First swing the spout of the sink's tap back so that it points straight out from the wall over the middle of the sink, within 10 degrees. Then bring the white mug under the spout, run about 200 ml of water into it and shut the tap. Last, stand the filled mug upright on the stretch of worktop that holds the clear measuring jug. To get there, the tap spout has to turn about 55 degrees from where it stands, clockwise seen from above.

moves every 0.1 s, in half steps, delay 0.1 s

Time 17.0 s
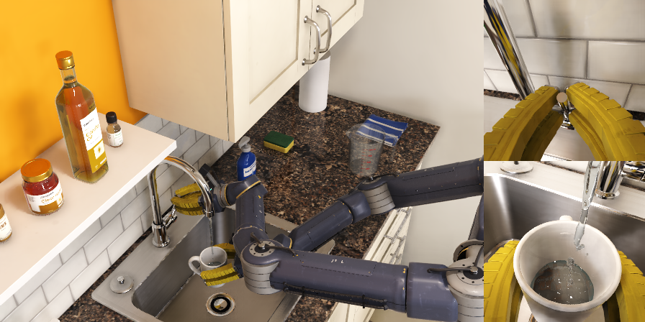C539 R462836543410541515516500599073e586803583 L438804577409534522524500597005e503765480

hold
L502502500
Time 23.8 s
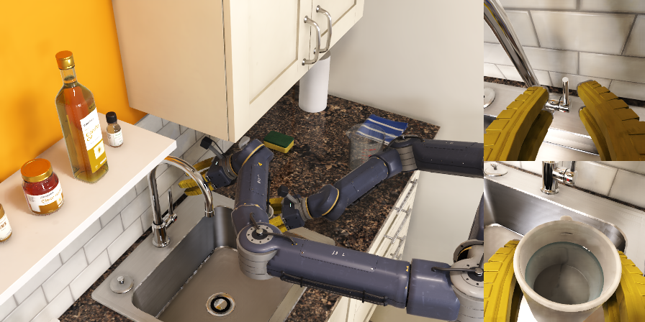C539 R497818573409541509510500600073e616795624 L448785577418553520524500597030e500751479

R566492565
R568494567
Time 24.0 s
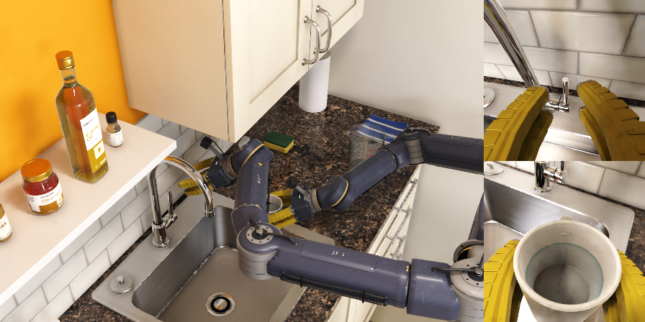C539 R504816579409541508509500600073e623792630 L447785577418553520524500597030e500751479

R568496565
R566496565500498500500
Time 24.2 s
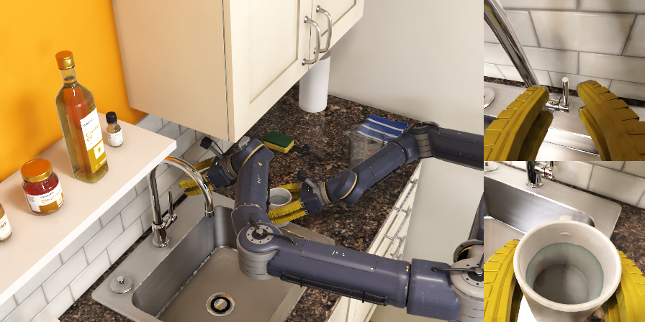C539 R511816586409540508509501600073e632790635 L447785577418553520524500597030e500751479

R566496565
R566496565
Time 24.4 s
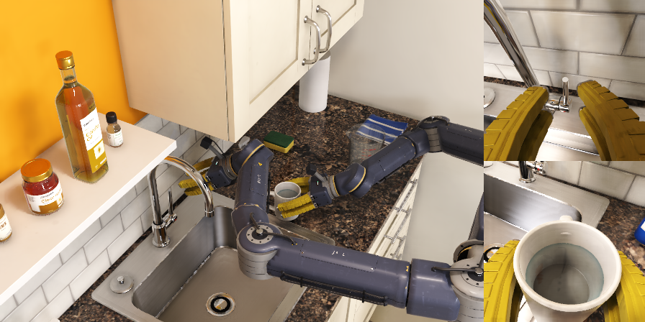C539 R518816593409540507508501600073e641788640 L447785577418553520524500597030e500751479

R566498565
R562500562500498500500
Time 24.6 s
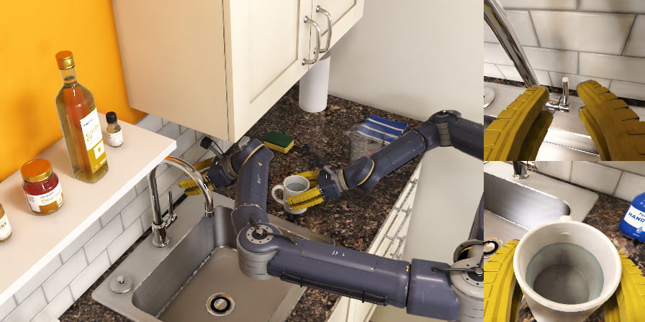C539 R525815600409540507508501600073e650785644 L448785577418553520524500597030e500751479

R553508552
R539518539
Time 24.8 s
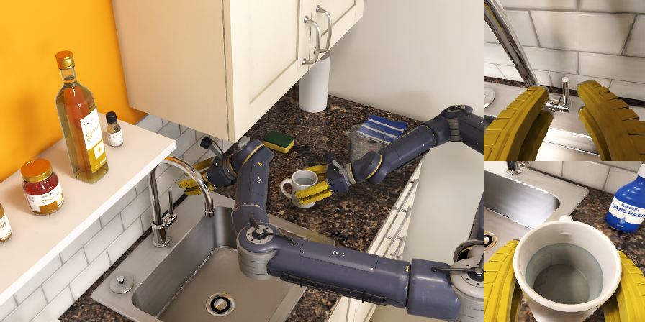C539 R531815606409540507508501600073e659782646 L447785577418553520524500597030e500751479

R523526522
R509528509
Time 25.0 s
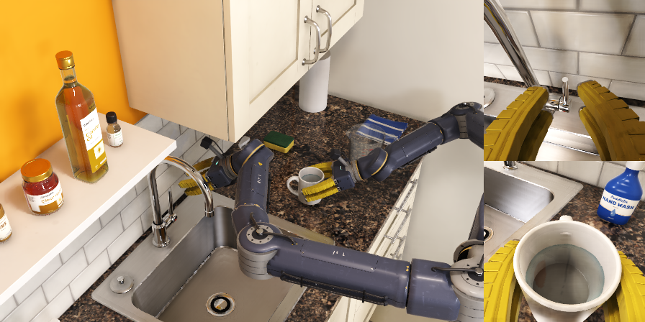C539 R536817611409540506507501600073e665781647 L448785577418553520524500597030e500751479

R502522500
R500516498
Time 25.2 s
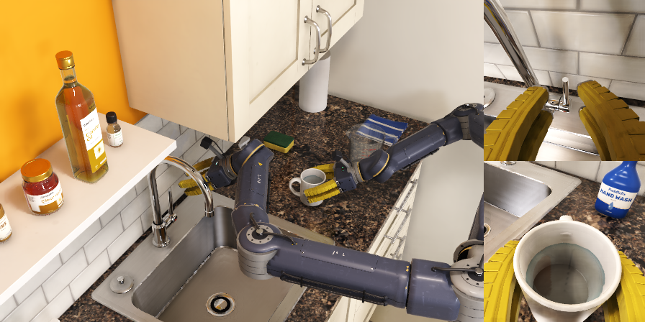C539 R537821612409540506507501600073e667783646 L447785577418553520524500597030e500751479

hold
hold
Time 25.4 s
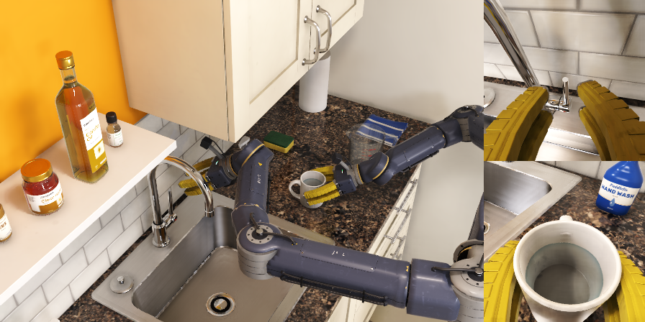C539 R537823612409540506507501600073e667784646 L447785577418553520524500597030e500751479

hold
R500500500500500500529
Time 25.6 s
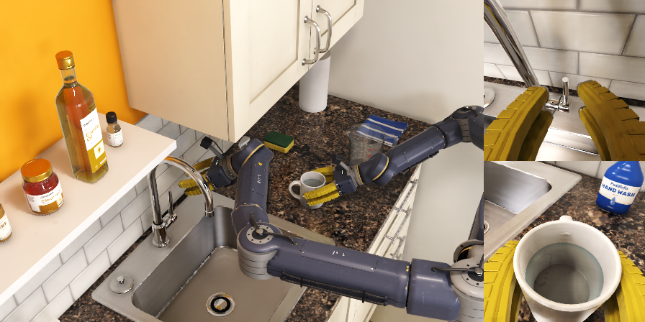C539 R537823612409540506507500600073e667784646 L447785577418553520524500597030e500751479

hold
hold
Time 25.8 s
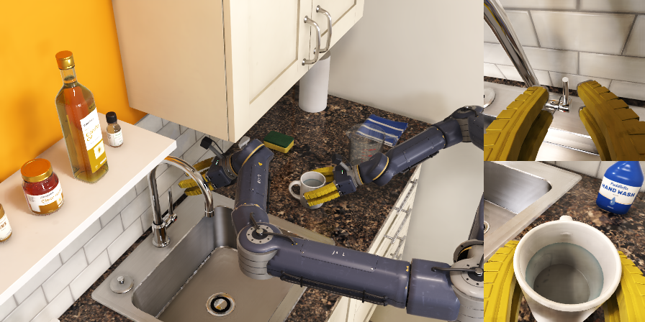C539 R537823612409540506507500600073e667784646 L448785577418553520524500597030e500751479

hold
hold
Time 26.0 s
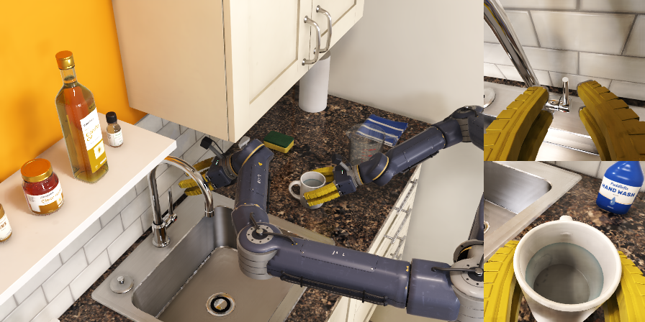C539 R537823612409540506507500600076e667784646 L448785577418553520524500597030e500751479

R500502500
hold
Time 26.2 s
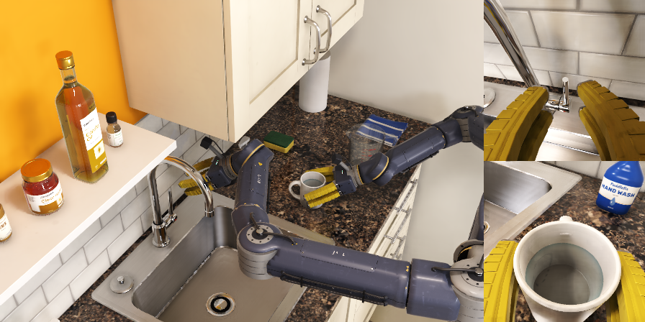C539 R537823612409540506507500600094e667784646 L448785577418553520524500597030e500751479

hold
R508494501 L510498497
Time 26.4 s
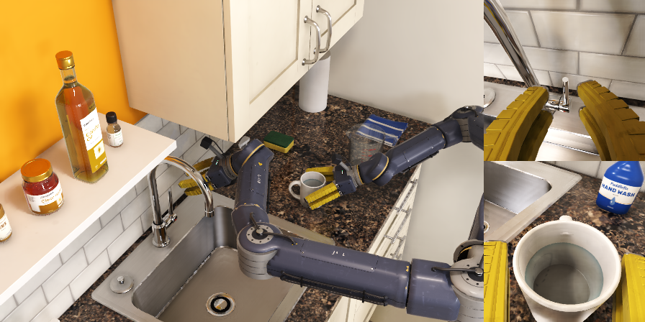C539 R537823612409540506507500600106e667784646 L448785577418553520524500597030e500751479

R526482498 L531494492
R538464497 L553488486500500502500
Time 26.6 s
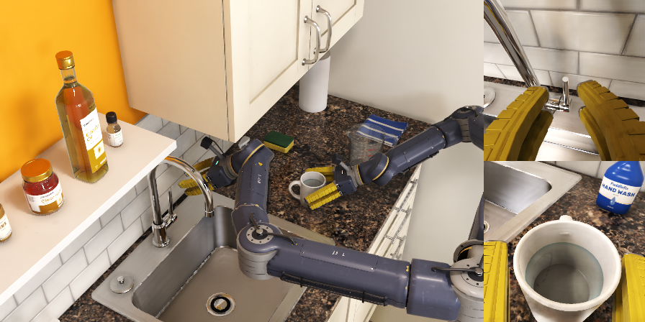C539 R537823612409540506507500600106e667784646 L448785577418553520524500597030e500751479

R542444497 L571486481
R536428498 L582486474500500502500
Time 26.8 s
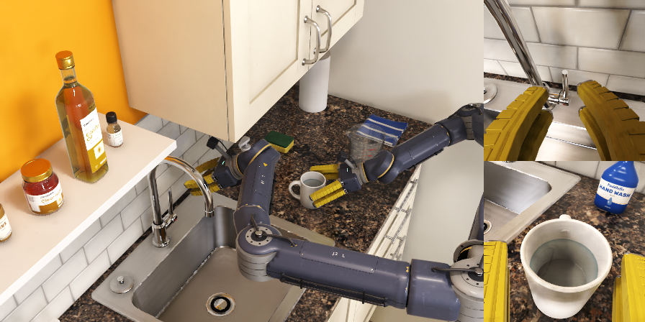C539 R542819611409540507507500600106e671781647 L454784576417553521524500597030e500751477

R530418498 L588484470500504502500e493488479
R524418498 L589484466500508500500
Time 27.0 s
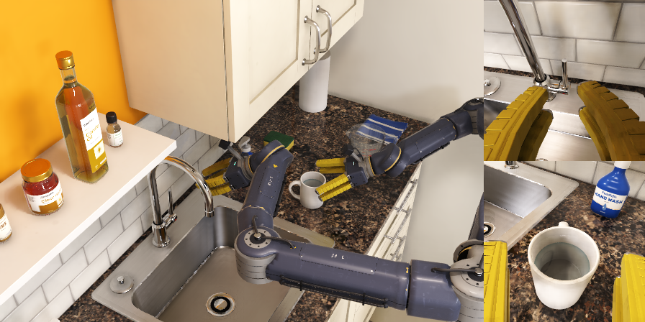C539 R546812611409540507507500600106e675776649 L462782573417552521524500597030e499751475

R522422498 L585484458500514500500
R518430497 L579486453498520500540
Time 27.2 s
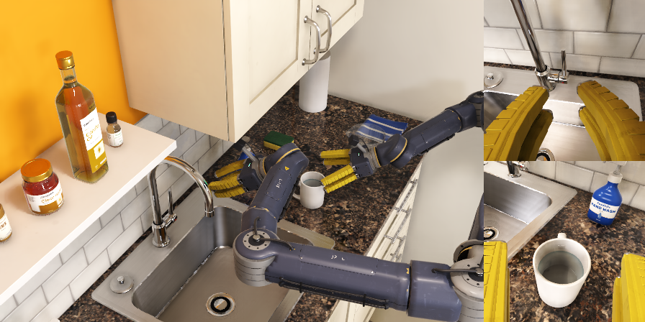C539 R549803611409540506507500600106e677771650 L472781570418551524528500596030e498749472

R514444497 L571488453498524500540
R508466501 L561492458498524498540
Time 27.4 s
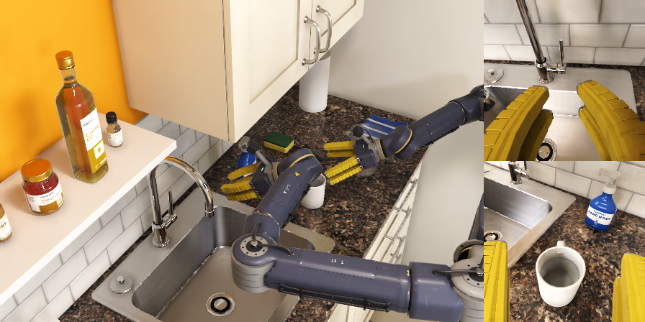C539 R551795611409540506507500600106e679766651 L481779565419551530535500594030e497748467

R504486500 L548496465500520498540
R500496500 L532498478500512498540
